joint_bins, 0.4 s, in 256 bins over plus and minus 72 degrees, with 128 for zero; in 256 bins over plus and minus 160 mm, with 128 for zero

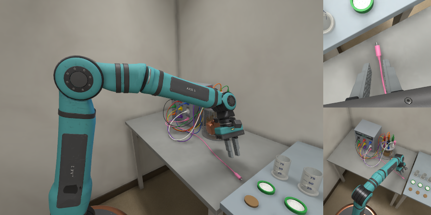R joints -7 10 102 -24 70 -78, 741 -9 846, 3 -39 -92, -100 -7 -1, 22. Base. Camera 345 -469 1251, 19 93 -31, 97 -22 -7

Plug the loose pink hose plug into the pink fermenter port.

126 130 131 118 127 135 52 128 128 128
